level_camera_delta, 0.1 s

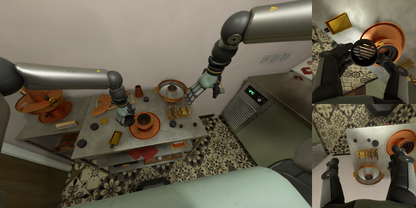R 236 379 379, 0 100 0, -99 0 -17, 126, tips 0 -75 145, 23 74 147, 0 74 147, -23 74 147. L -178 566 369, 1 100 0, 57 0 82, 65, tips 0 43 145, 23 -33 146, 0 -40 147, -23 -33 146. Base. Head -10 48. Camera 730, 0 75 66, 100 0 0

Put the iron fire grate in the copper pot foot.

R501501501500500500500 L541509523500500500485t500486499i500505499m500512499r500506499 B500500500
